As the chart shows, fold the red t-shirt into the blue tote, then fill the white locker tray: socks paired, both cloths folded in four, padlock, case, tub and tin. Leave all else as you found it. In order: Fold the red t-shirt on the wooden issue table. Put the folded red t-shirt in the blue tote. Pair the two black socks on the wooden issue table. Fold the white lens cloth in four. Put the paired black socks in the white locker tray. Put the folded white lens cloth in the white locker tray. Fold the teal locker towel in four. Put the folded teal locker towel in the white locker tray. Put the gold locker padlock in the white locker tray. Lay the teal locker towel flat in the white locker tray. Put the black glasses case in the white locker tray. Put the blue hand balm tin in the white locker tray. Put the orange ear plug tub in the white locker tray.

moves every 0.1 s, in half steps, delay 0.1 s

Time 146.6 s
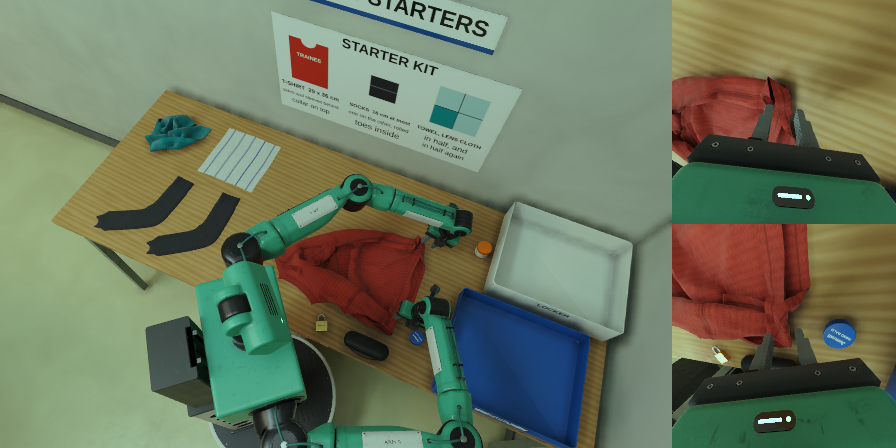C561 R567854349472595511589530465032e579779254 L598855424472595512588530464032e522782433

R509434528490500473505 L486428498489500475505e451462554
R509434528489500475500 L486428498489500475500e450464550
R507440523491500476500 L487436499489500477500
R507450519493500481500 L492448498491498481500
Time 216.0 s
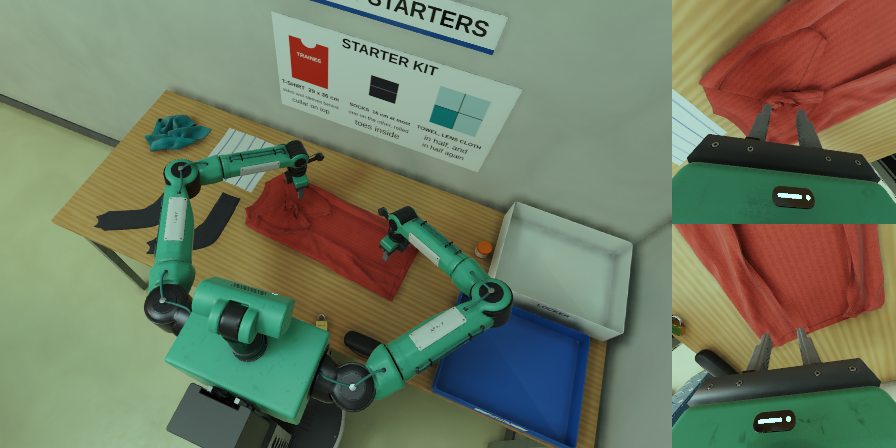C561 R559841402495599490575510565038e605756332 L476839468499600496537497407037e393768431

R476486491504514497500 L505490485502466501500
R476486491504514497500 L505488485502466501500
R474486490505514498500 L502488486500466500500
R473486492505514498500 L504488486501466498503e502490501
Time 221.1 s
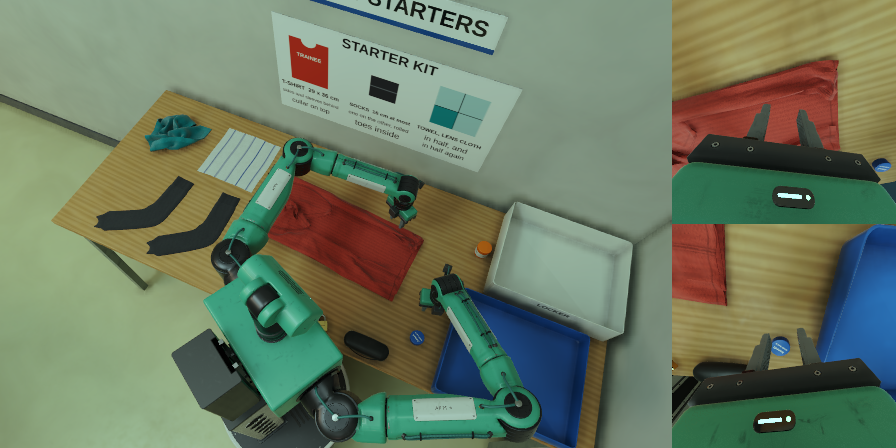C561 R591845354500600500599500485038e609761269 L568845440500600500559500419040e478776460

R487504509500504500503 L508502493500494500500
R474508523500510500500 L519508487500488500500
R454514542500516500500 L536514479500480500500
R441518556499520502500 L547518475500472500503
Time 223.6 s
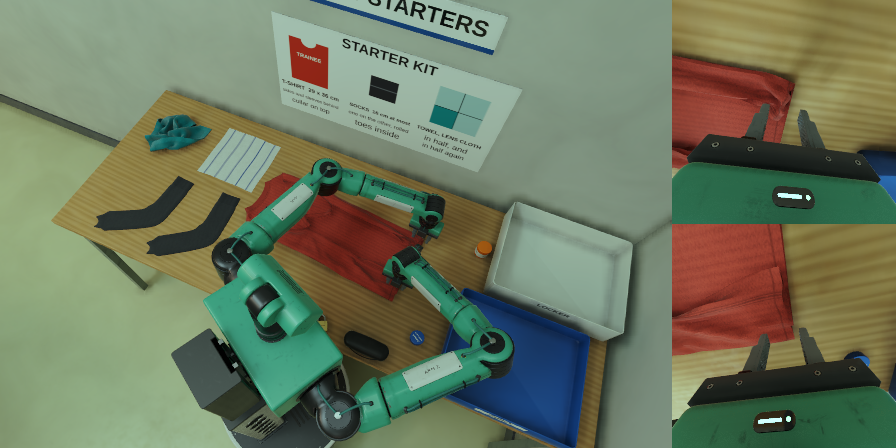C561 R565856380500600500588500453044e604766304 L591856428500600500588500452043e500784446

R506552496e500528509 L504548502e510524487
R504550495 L504546502e513528486
R502540496 L502538501e508526488
R501528498 L500526500e504520491
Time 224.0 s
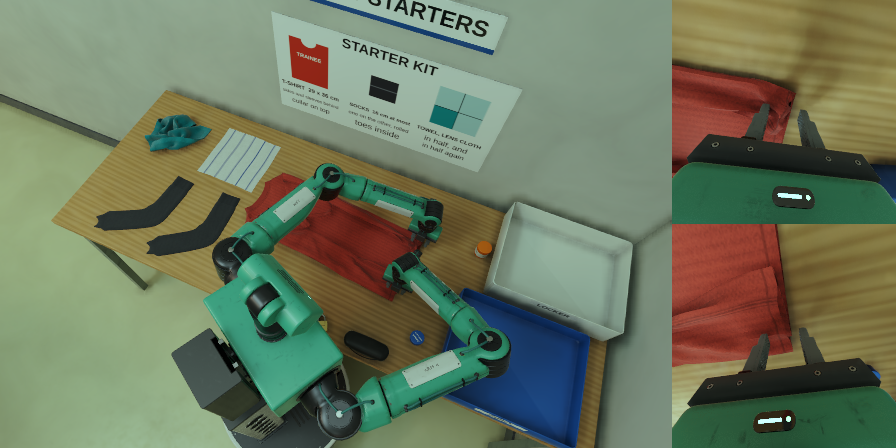C561 R567866380500600500588500453044e604771305 L592866429500600500588500452043e502788444

R498520499 L496520498e503516493
R496516498 L496516498e505514494
R498510499 L498510499e505512494
Le504510495
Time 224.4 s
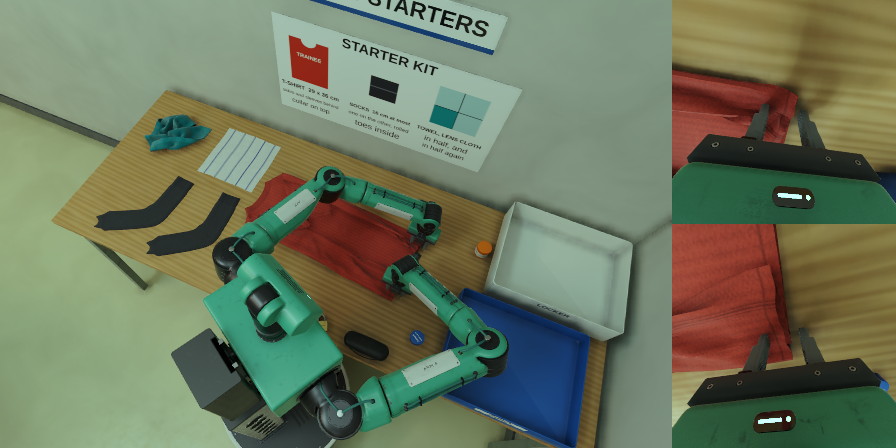C561 R567870380500600500588500453044e604774306 L592870429500600500588500452043e502791443

R498506499 L498506499
hold
hold
R496506500499500502494 L496508500501498503495
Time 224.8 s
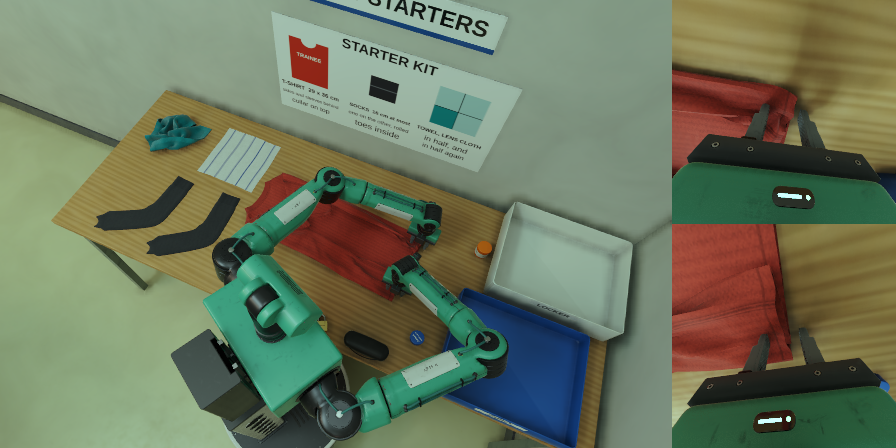C561 R567870380500600501588500453044e604775306 L592870429499600501588501452043e503791443

R493506501502500505487 L493508501503498508489
R492506503503500508500 L492508503504500511500
R496506500503500508493 L493508501504500511492
R493506501504500506500 L489508504505500509500
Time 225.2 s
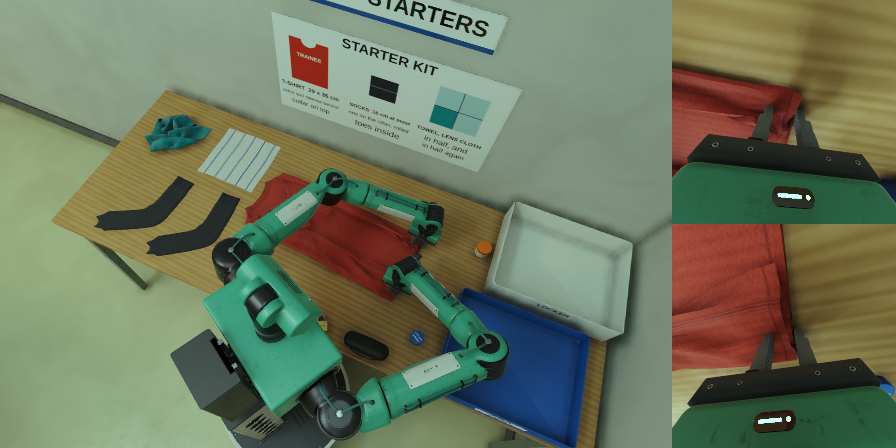C561 R566871380495600503588505453025e605776304 L591870429494600503588507453025e505791441

R493506501503500504493 L489508504504500506493
R490506502501500503500 L489506504502500505500
R492506503500500504494 L489506504502500505494
R490504502500500504500 L489506504504500506500
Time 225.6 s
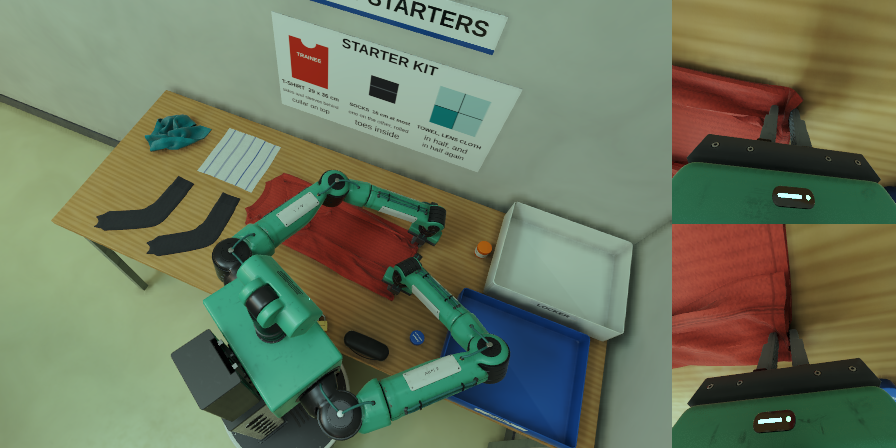C561 R565871381492600505588509453013e605777303 L590870430489599506587512453013e506791440

R490506502502500505495 L489506504505500509495
R490504502503500508500 L489506504506500511500
R493504501505500509500 L491506505506500511500
R493506501503500508500 L491506505505500509500
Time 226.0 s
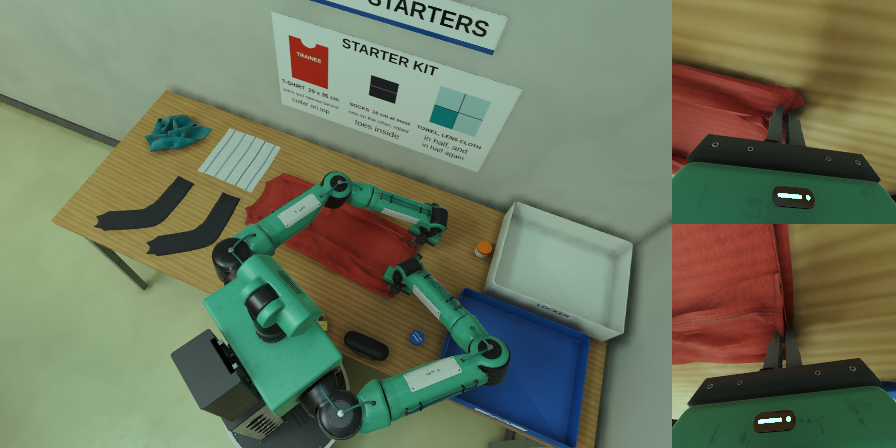C561 R563871382487599507587514453006e606779302 L589870431483598509586519453006e508790438

R493504501502500505500 L491506505502500505495
hold
hold
hold
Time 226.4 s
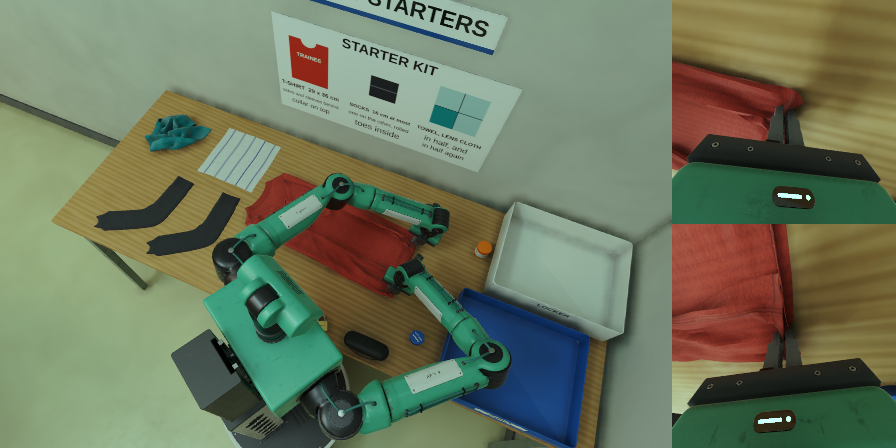C561 R563871382485598509587518453006e606780300 L588870431481598510586522453004e509790437

hold
R494500499498500499500 L492502503499500497500
R491492500497500496500 L489494504498500495500
R488480503494500493495 L487482505495500491500e480488524
R485468504493500490500e489468528 L485470504494500489500e473480529
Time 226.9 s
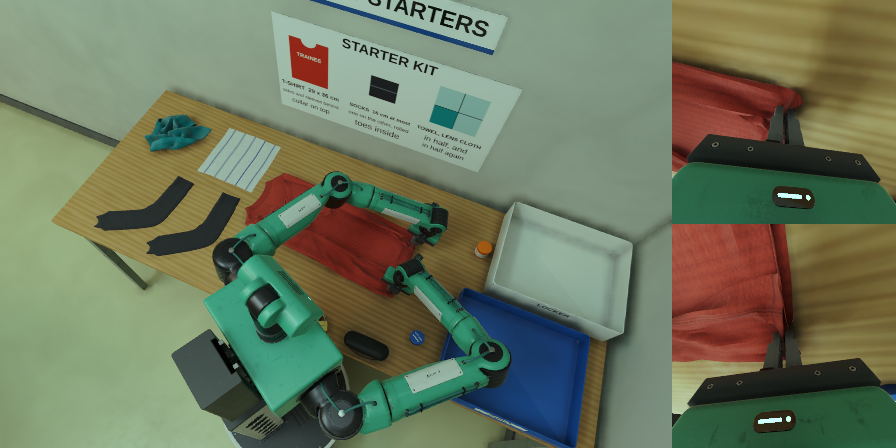C561 R562870382486599508587516453005e606780301 L588869431483598510586520453004e507790439

R483462503494500489500 L484462506493500486500e467478533
R485462504494500489500 L486460507492500485500
R486464502494500489500 L487464505492498485500
R488466503494498489500 L488468503492498488500
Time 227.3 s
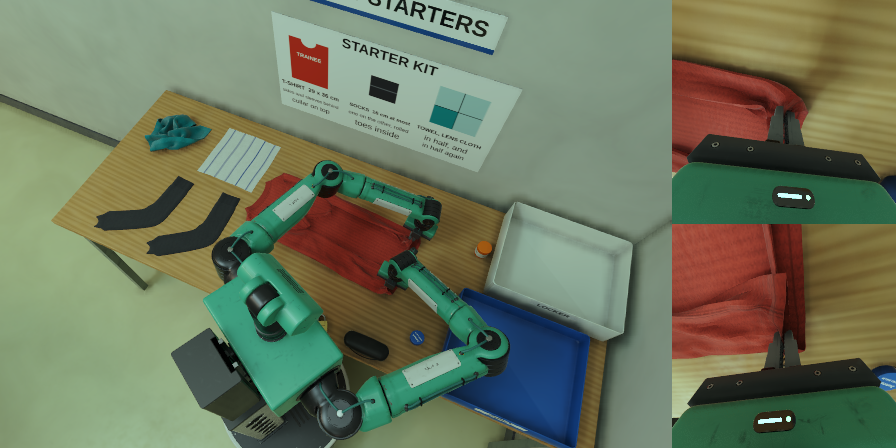C561 R560863383493600504588508452003e604772307 L585863433492600505587509452004e500785446

R490472502495500491500 L490472502493500490500
R493480501496500494500 L495480502496500494500
R496490500 L497490501498500495500
R498496499
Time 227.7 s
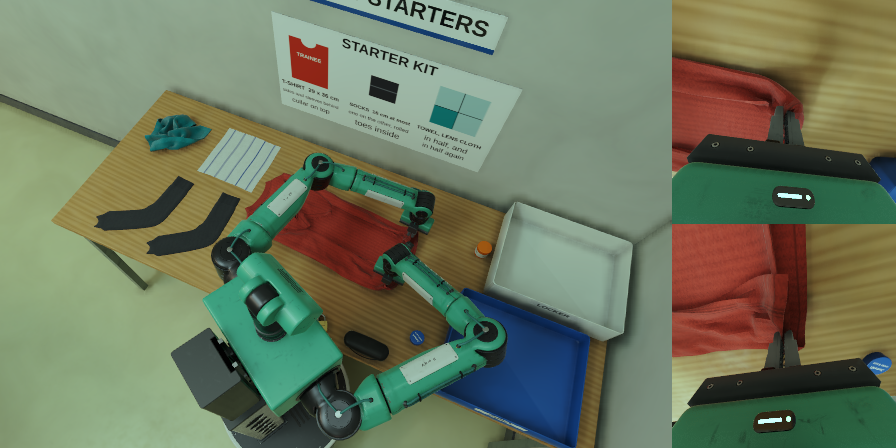C561 R558858384500600500588500452003e602767311 L583857434499600500588501453004e494783451

L498498499500500500500
hold
hold
hold
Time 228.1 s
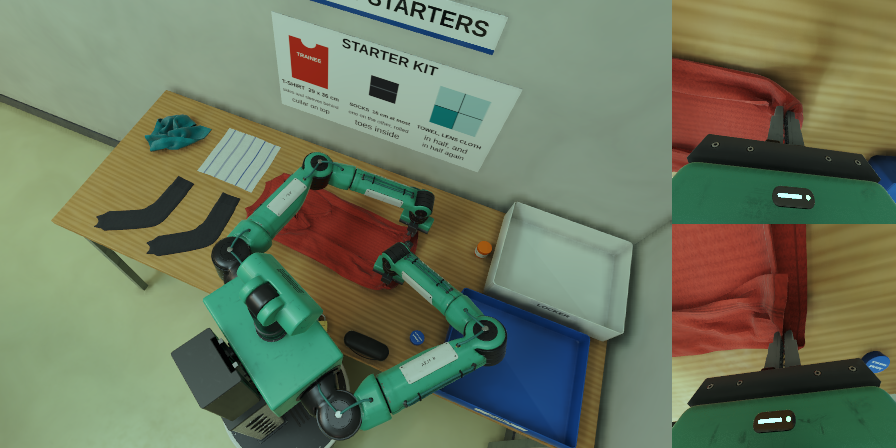C561 R558857384500600500588500453003e601767311 L583857434500600500588500453004e493783451

hold
R494490499499500497500 L493488501499500497500
R486478502498500495500 L488476503498500495500
R477460507496500489500 L479460508496500489500
R469450510495500487500 L473450512495500487500
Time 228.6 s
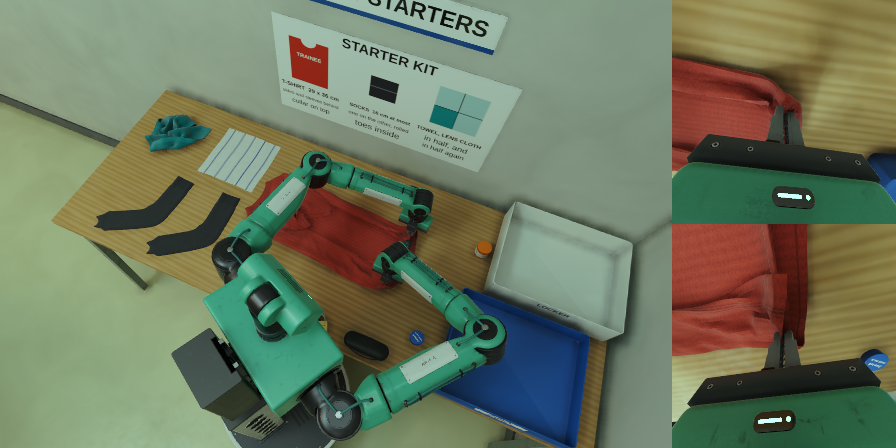C561 R557855384501600500588499453003e601765312 L582855434501600499588499453004e491782453

R466444511493500486500 L468444516493500486500e447478533
R466442511493500486500 L469442514493500486500
R468442512493500486500e462454540 L470440512495500487500
R469446510493500486500e463456536 L471444511495500487500
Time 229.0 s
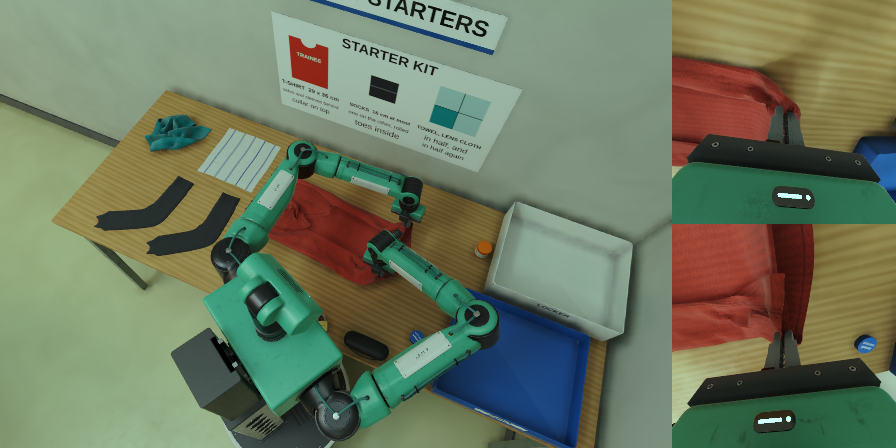C561 R551844387511599496587488453003e595757320 L576844437511599495587488453004e479778460

R475456506496500489500e469468528 L476456509496500489500
R483470503496500494500 L484468506497500492500
R494486499
L501494498
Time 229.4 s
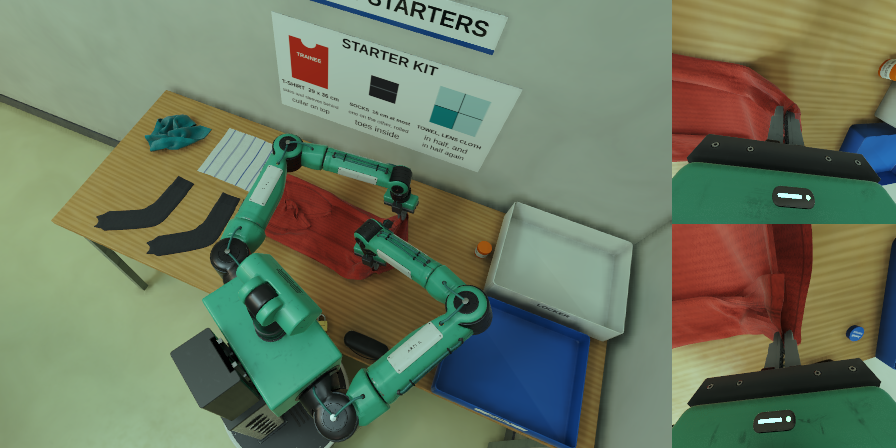C561 R546835390519598492586480453003e588749325 L571835440519598493586480453004e470775464

R499498497
L499498497
hold
hold
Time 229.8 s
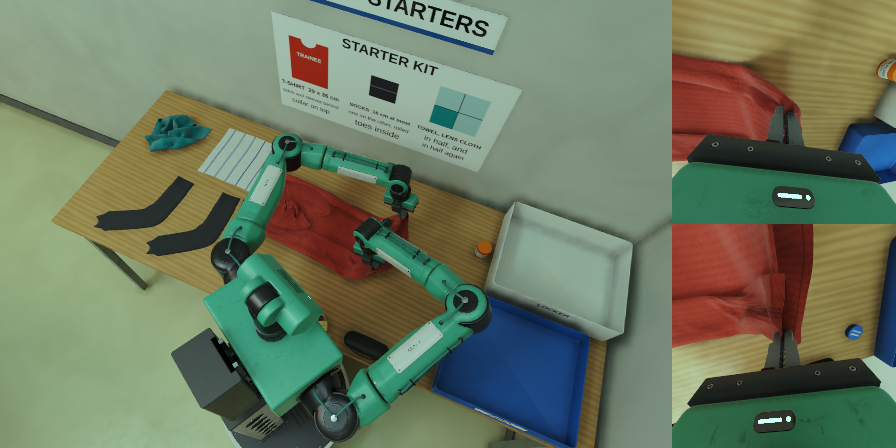C561 R545835390519598492586480453003e588749326 L571835440519598492586480453004e469775464

hold
R500500496
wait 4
B499502500
B496507500
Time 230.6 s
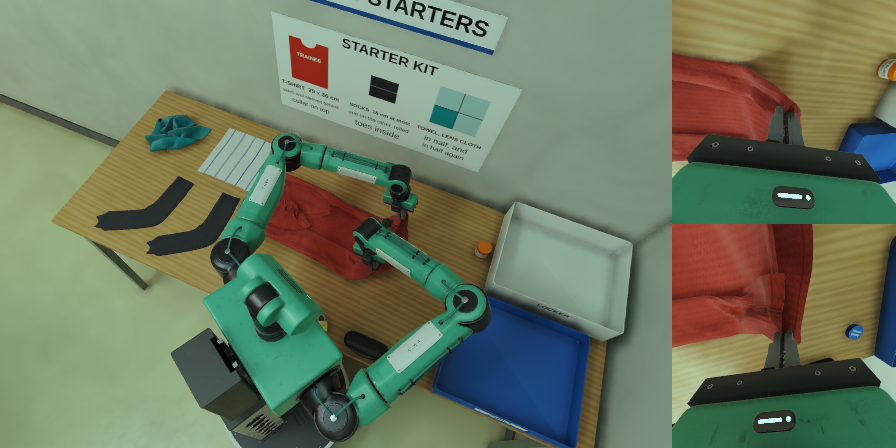C561 R545835390519598492586480453003e588749326 L571835440519598492586480453004e469775464

B491516500
B487525499
B482534499
B478541500
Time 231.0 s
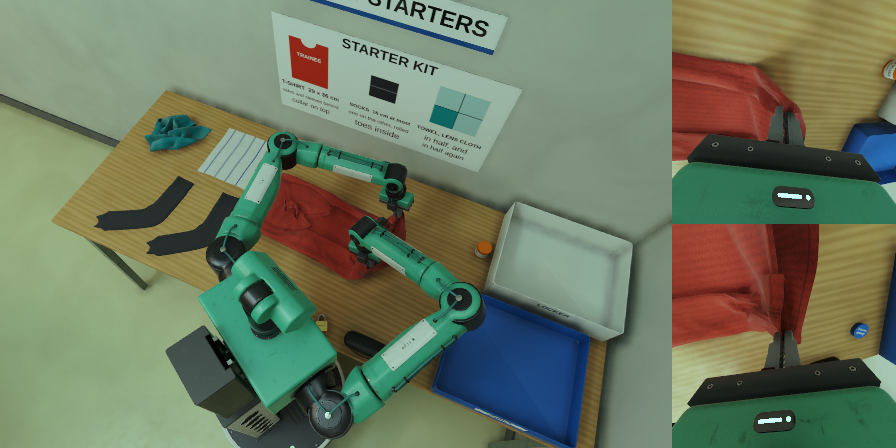C561 R540835392518598492586480453003e582749328 L566835442519598493586480453004e463775466

B474547500
B472552499
B470557499
B468561500
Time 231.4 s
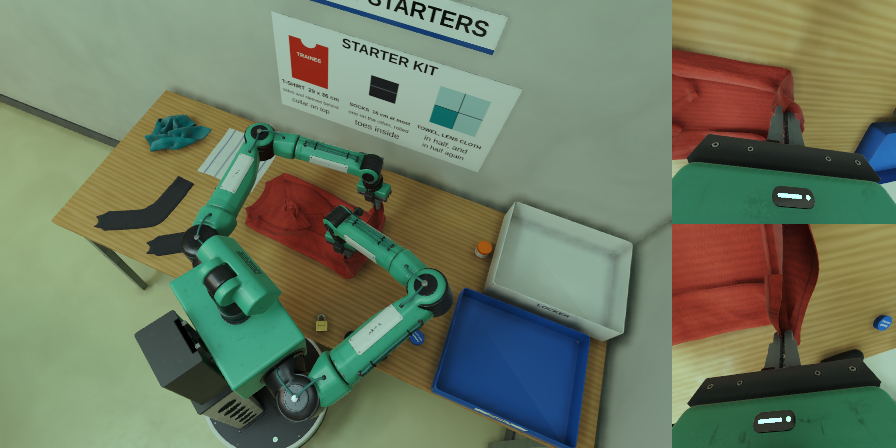C561 R520835401519598492586480453003e562749337 L546835451519598492586480453004e444775475

B466563500
B466564500
B466563499
B467561499
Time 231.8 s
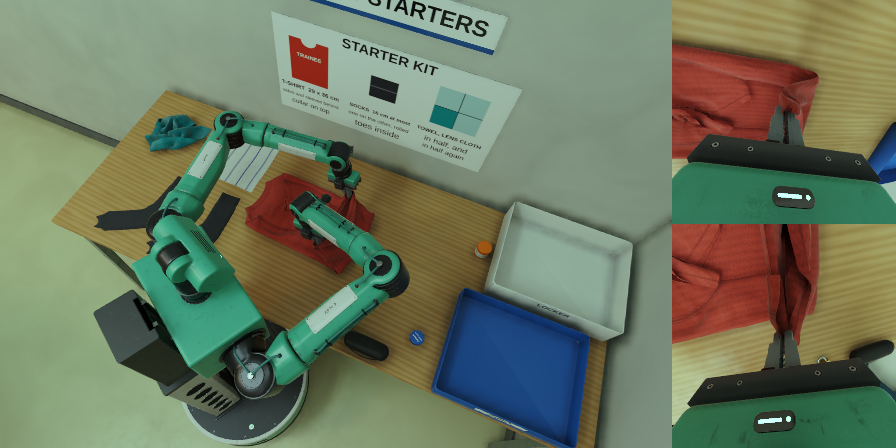C561 R493835414519598492586480453003e536749350 L519835464519598492586480453004e418775488

B468558500
B471555500
B474550500
B477543499
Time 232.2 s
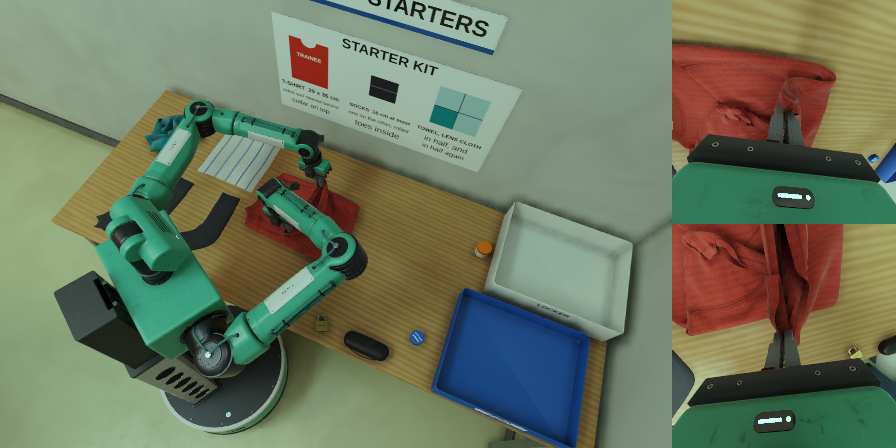C561 R468835425519598492586479453003e511749361 L494835475519598492586480453004e393775500

B481536500
L503496495500500500500 B485528500
B489520500
B494511500
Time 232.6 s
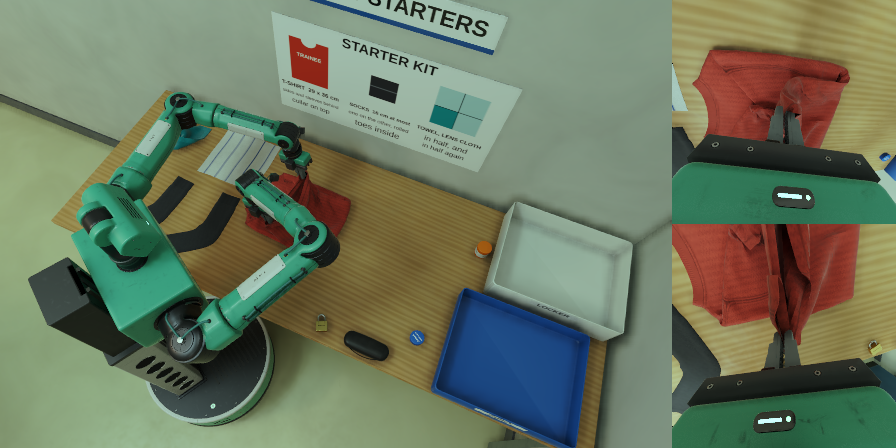C561 R452835433519598492586479453003e495749369 L478835483519598492586480453004e377775507

hold
hold
hold
hold
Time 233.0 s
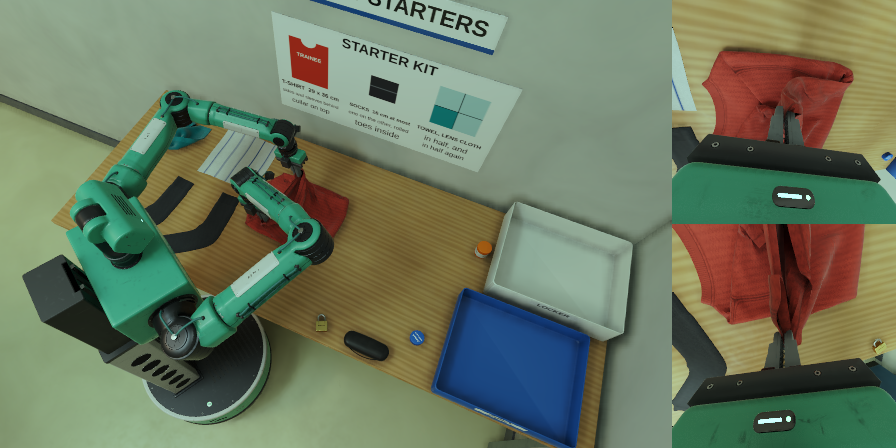C561 R449835434519598492586480453003e492749370 L476835485519598492586480453004e374775509

hold
hold
hold
hold
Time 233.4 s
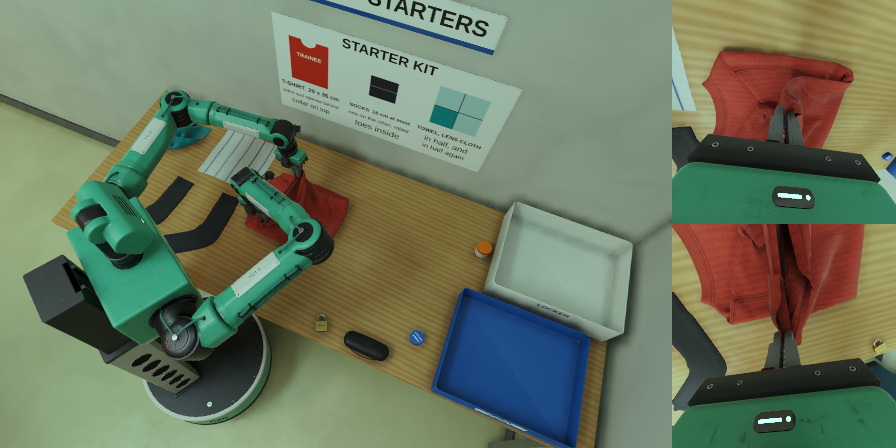C561 R449835434519598492586479453003e492749370 L475834485519598492586480453004e374775509

hold
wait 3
R499498497
R498500499 L498500499
R494506504499500497500 L494506504499500497500
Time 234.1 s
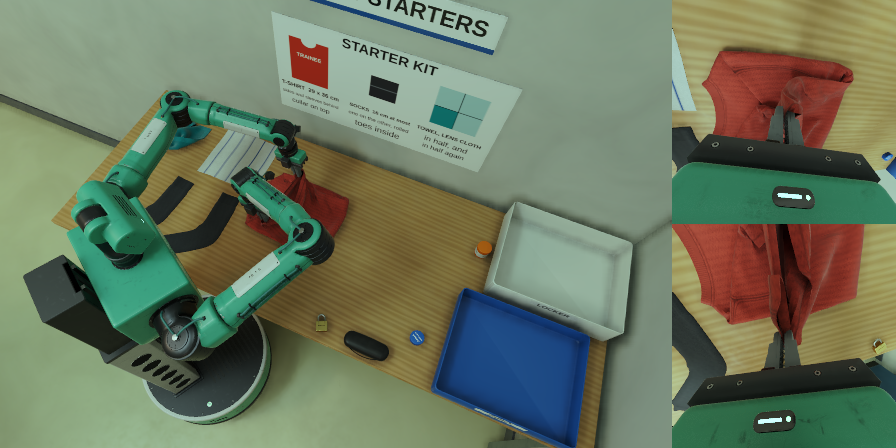C561 R449835434519598492586480453003e492749370 L475835485519598492586480453004e374775509

R489514508498500495500 L489514510498500495500
R481524518497498492500 L483524518495498491500
R477532525496498489500 L477532525494498489500
R474536528495498487500 L476536528495498487500
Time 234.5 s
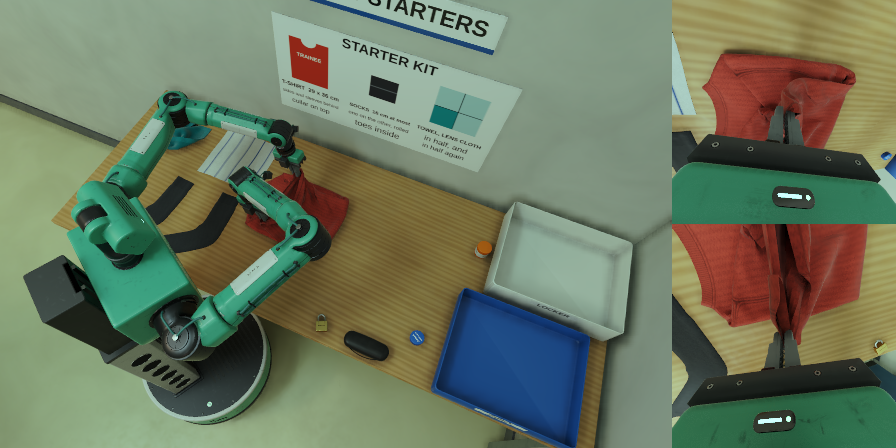C561 R447838437522597490585476453003e489751375 L474838487522597491585476454004e370778510

R477536527495498487500 L476536528495498487500
R475538526494498489500 L477536527495498487500
R476538524496498489500 L477538527495498487500
R476538522496498489500 L477540525496498489500
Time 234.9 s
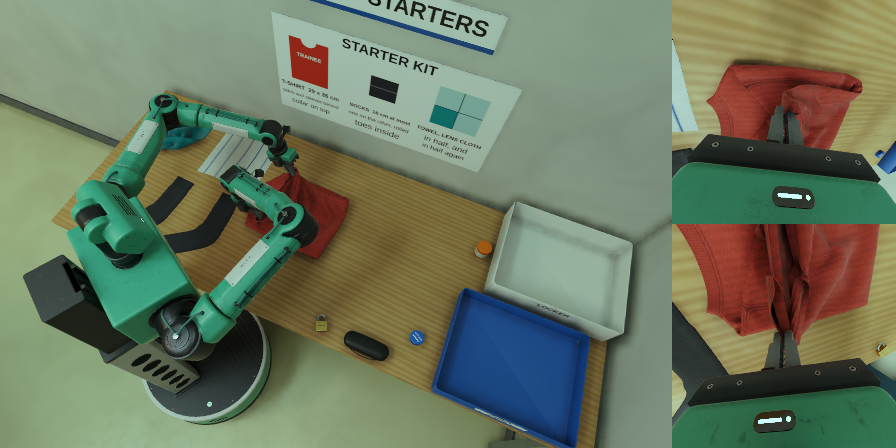C561 R442846443530594487583467456003e480755386 L469846493531594487583467456004e359784513

R477542520496498489500 L478542523496498489500e465522504
R477544520496500489500e465550537 L480544519498500490500
R478544519498500490500e472562531 L480544519498500490500
R481544518497500492500e477572527 L481544518497500492500
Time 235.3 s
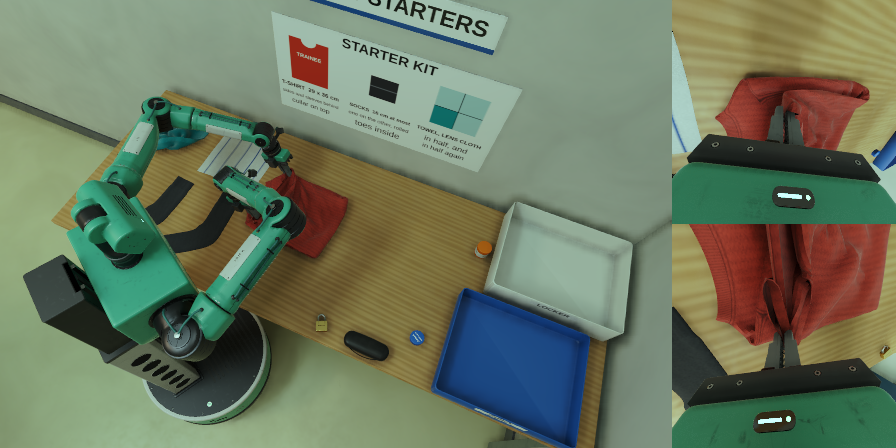C561 R438855448538591484581459458003e471763395 L464855499538591485581459458004e351788514

R482542514497500492500e479572521 L481540518497500492500
R486532511e484560515 L486530511497500492500
R489520506500500496500e487538509 L490520507
Re494518504
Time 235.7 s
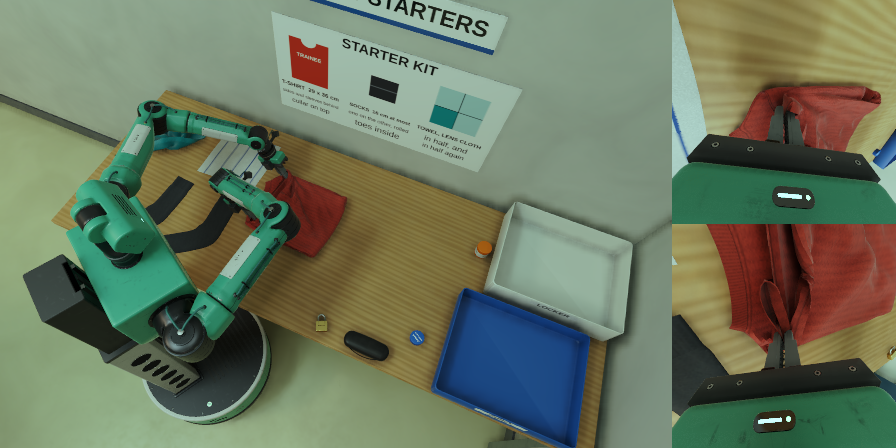C561 R434864452542589482579454459003e467776399 L460864502543589482578454458004e346793514

R499502497
hold
L499498497
hold
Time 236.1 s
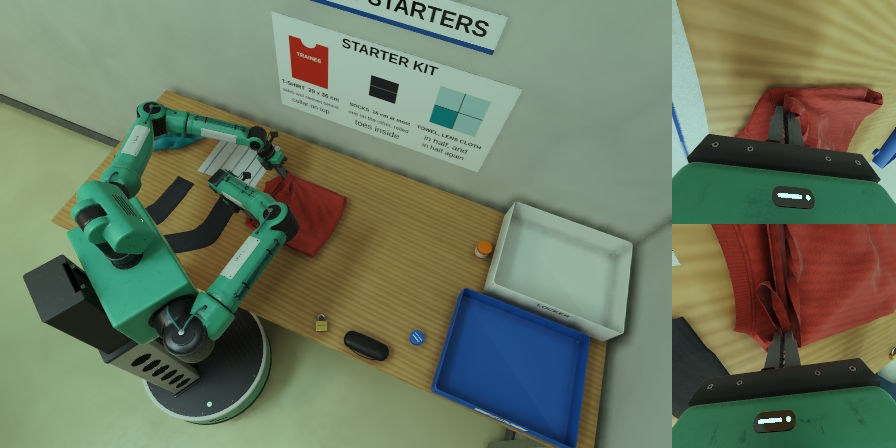C561 R434865453543588482578453459003e466778400 L460865503543588482578453458004e345794514

hold
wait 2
R499498497500500500510 L499498497500500500510
R499498497500500500509 L499498497500500500508
hold
